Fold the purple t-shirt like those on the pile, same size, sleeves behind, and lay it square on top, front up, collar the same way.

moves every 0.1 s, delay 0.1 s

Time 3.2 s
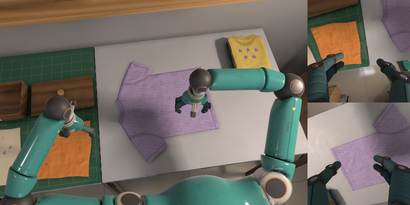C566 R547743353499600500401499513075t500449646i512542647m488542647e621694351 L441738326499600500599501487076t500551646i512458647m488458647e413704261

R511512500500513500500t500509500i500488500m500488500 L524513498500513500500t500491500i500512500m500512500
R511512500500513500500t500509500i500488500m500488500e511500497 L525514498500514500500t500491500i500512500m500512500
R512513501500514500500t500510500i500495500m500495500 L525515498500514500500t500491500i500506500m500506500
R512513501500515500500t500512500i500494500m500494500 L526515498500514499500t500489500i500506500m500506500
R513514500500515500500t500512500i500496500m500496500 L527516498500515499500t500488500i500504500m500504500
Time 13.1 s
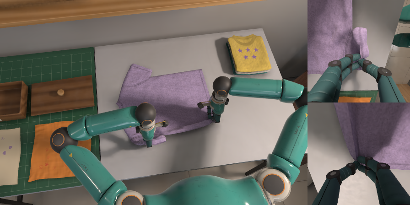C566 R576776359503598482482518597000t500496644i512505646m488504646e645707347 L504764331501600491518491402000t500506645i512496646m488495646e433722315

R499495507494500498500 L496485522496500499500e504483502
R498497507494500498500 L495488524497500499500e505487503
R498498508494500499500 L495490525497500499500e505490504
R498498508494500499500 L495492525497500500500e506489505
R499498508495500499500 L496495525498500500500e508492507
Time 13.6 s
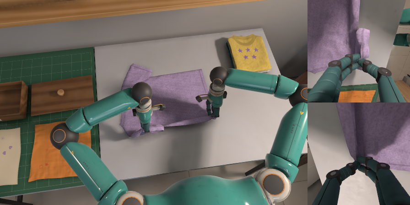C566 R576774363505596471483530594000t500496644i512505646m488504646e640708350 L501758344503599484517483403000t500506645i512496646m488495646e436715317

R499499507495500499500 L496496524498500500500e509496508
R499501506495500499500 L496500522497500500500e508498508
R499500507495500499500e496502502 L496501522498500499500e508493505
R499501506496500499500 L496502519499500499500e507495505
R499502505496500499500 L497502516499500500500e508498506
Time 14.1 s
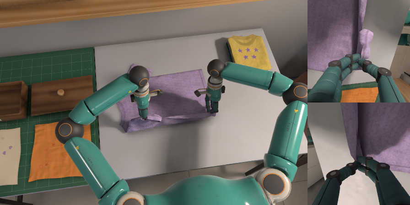C566 R575774366506593463483537591000t500496644i512505646m488504646e637709351 L499757355504598480517479404000t500506645i512496646m488495646e440713320

R499502505497500499500 L498503514498500500500
R500501504498500499500 L498503512
L498502507
R499500500499500500500
L500500500
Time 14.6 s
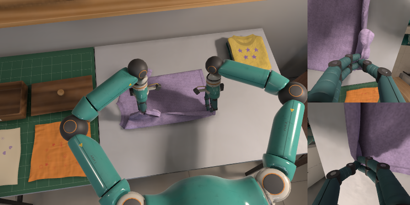C566 R575774367508591459484542589000t500496644i512505646m488504646e633711353 L498758361504597477517477404000t500506645i512496646m488495646e443713323

hold
hold
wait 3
R500501501499500500500 L499502503499500500500
R500501502e498501501 L499504506e504497502
R500502503498500500500 L499505509498500499500
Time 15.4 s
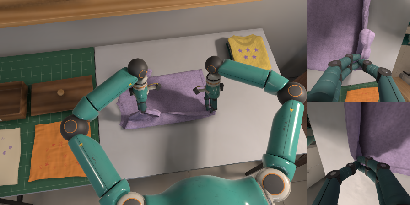C566 R575775368508590458484543589000t500496644i512505646m488504646e633711353 L498760362504597476517476404000t500506645i512496646m488495646e444713323

R499501504497500499500 L499505511498500499500
R499502504497500499500 L498509512498500500500e507500506
R499503504497500499500 L498509513498500500500
R500503504496500499500 L498509513498500499500
R500503504496500499500 L498511513498500499500
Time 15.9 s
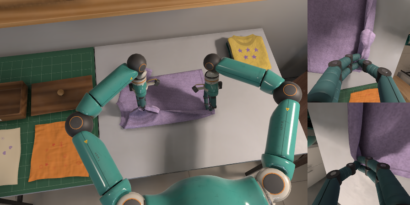C566 R574776370509588453484548586000t500496644i512505646m488504646e629713355 L498763368505596472517472406000t500506645i512496646m488495646e448714326

R499503504496500500500 L497513513497500500500
R499503504496500500500 L498514512497500500500
R499504505496500499500 L498514512497500499500
R499505504496500499500 L498515511497500499500
R500504503496500499500 L498515509497500500500
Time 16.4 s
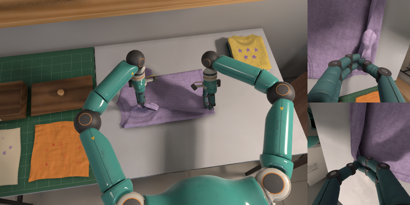C566 R574777372510584446485555582000t500496644i512505646m488504646e625717356 L496771375506594467516466407000t500506645i512496646m488495646e454719330

R500504503497500499500 L498514507498500500500
R500503502497500499500 L499513505499500500500
R499503502 L499512504499500500500
R499503502498500500500 L500510503499500500500
R500503501498500500500 L500508501
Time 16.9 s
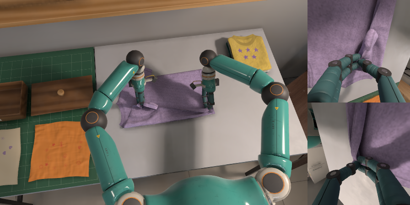C566 R574779373511581442485559579000t500496644i512505646m488504646e622719357 L496778377506593463516463409000t500505645i512496646m488495646e458722332

hold
L500501500
R500500500
hold
Rt500527481i500476486m500477487 L500500500499500500500t500471480i500524486
R500500501501500500500t500517488i500486491m500487492 L500500501500500500500t500481487i500514491m500515491
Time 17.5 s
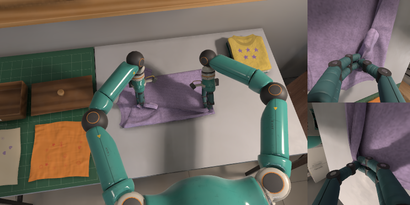C566 R574779373511580441486560579000t500496644i512505646m488504646e621720358 L496779377506593463516462409000t500506645i512496646m488495646e458723332

R500499502503500500500t500496498i500505498m500506498 L500499502501500500500t500502497i500495498m500495498
R500498502504500501500t500480502i500518501m500519501 L500499502503500500500t500518500i500481500m500482500
R500498502505500501500t500477503i500520501m500522502 L499499502503500500500t500522502i500478501m500479501
R499498503506500501500t500481502i500516501 L499499503503500501500i500482502
R499498503507500501500t500492500i500507500m500507500 L499498504504500501500t500507501i500492501m500493501
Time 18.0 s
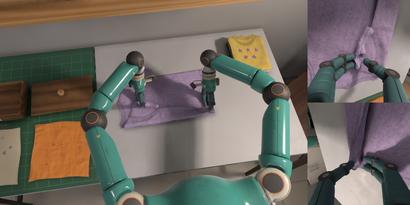C566 R573779375510585448485553583030t500475645i512522646m488522646e623717357 L495778379506594467517466407031t500525645i512477646m488477646e457722332

R499498503507500502500t500499500i500505500m500504500 L499498503504500501500i500498500
R499498504507500502500m500503500 L499498503504500501500
R499498503507500501500i500502500m500501500 L500499504504499501500
R500497503507500501500i500499500 L500499504504499500500
R500497503506500501500m500499500e506492498 L499499503504500500500
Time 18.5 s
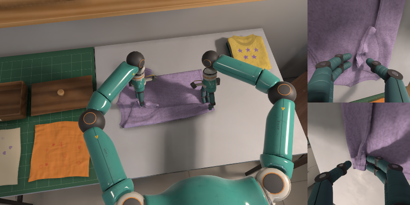C566 R573778377508591459484541590035t500474645i512526646m488526646e627714355 L495778381505597474518474405034t500526646i512475646m488475647e455721331

R499498503505500501500 L499499502503500501500
R499499502505500501500 L499499502503500501500
R500499502504500501500 L500499502
L500499501501500500500
R500500500
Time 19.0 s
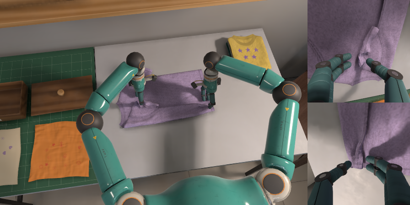C566 R573777378506594466483534592034t500474645i512525646m488525646e629712355 L495777382504598479518478404034t500526646i512475646m488475647e454721330

hold
hold
R500500499502500500500 L501500498501500500500t500504500i500496500m500496500
R500499498505500501500 L503500497503500501500t500510500i500490500m500490500
R500498498508500502500 L503500496505500501500
R500498498509500502500 L503500496505500501500
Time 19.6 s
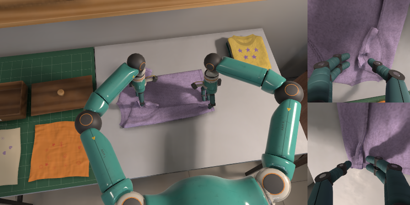C566 R573777377505596473483528594034t500474645i512525646m488525646e632711353 L496777381503598483518483403049t500534646i512468646m488468647e452720329

R500499498510500502500 L503501496506500501500i500497500
R500499498511500502500 L504501496507500501500e492493495
R500500498510500502500 L504501497506500501500e493494495
R500501499509500502500 L503501498506500501500
R501502500508500501500 L502503499505500501500
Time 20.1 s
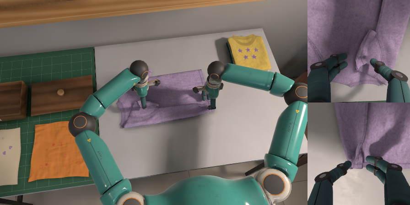C566 R573777377502600491482509598034t500474645i512525646m488525646e639708350 L498778379501600494518494402054t500536645i512465646m488465647e447718326

R500501500507500501500 L502503500504500501500
R499501500505500501500 L501504500503500501500
R500501500504500501500 L500504500503500501500
hold
L500501500
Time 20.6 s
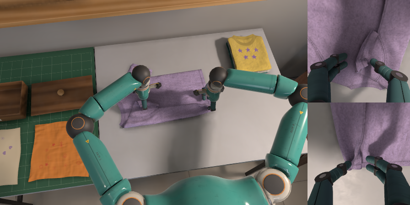C566 R573777377500600500482500598034t500474645i512525646m488525646e641708349 L498779379500600500518500402054t500536645i512465646m488465647e446718326

hold
hold
R500500502 L500500502
R499501503e498496500 L499500504
R499501504e496497501 L498500506
R499500505 L498500508
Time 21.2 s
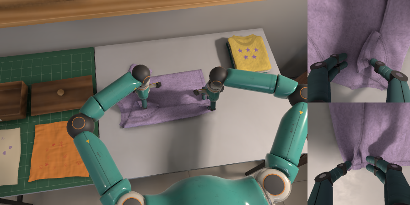C566 R573778378500600500482500598034t500474645i512525646m488525646e640707349 L498780381500600500518500402054t500536645i512465646m488465647e447719326

R499500506 L498500509
R499501507 L498500510
R498501507 L498500511
R498501507 L497500511500500499500
R499501507 L497500511
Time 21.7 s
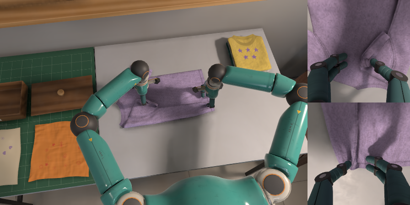C566 R572778381500600500482500598034t500474645i512525646m488525646e639708350 L497780386500600500518500402054t500536645i512465646m488465647e449719328

R499501507 L498501510
R499500506 L498500510
R499500506 L498500509
R499500505 L498500507
R499501503 L499500505
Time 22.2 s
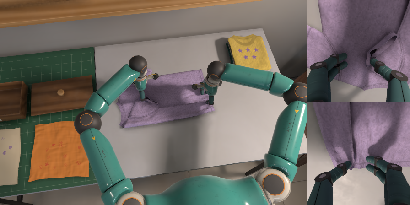C566 R571778385500600500482500598034t500474645i512525646m488525646e637709351 L495780391501600500518500402054t500536645i512465646m488465647e453720330

R499500502 L499500503
R500500501
hold
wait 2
R500500502t500501500 L499501502t500493500i500506500m500507500
R499501505500500501500t500508498i500495499m500495499 L498501505t500488500i500512500m500512500
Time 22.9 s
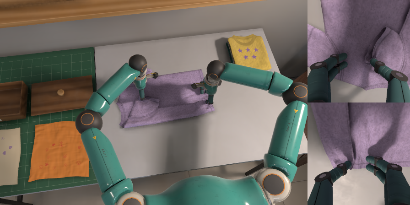C566 R571778386500600500482500598034t500474645i512525646m488525646e636709351 L495780392500600500518500402054t500536645i512465646m488465647e453720330

R498502507t500502500i500498500m500498500 L498501508t500497500i500502500m500503500
R498502509t500509498i500494499m500493499 L498501509t500486496i500511498m500511497
R498501510t500498501i500500501m500500501 L497500510500500501500t500496500i500505500m500504500
R498500511 L495500511t500488497i500509498m500510498
R498499512 L496499513t500502502i500500501m500500501
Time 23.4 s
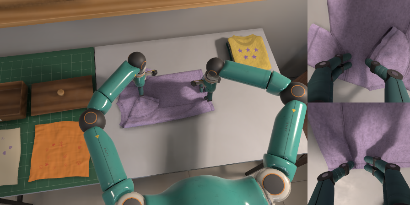C566 R570779390499600500482500598024t500480645i512521646m488521646e634710353 L494780397500600500518500402028t500522644i512477646m488477646e457721332

R498499513 L495499513i500499501
R498498512 L496497513
R498497512 L496496512
R498495511 L497494510t500501500
R498494510 L497493509
